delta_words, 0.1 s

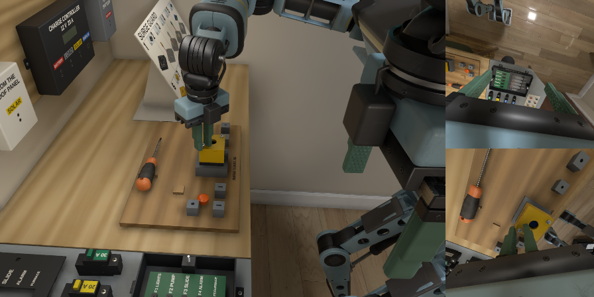R -34 472 619, 0 100 0, 77 0 63, 16. L 143 227 209, 0 100 0, -1 0 -100, 110. Base. Camera 578, 1 62 79, 100 -2 0

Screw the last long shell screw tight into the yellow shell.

R right 0 ccw 28 B500500500
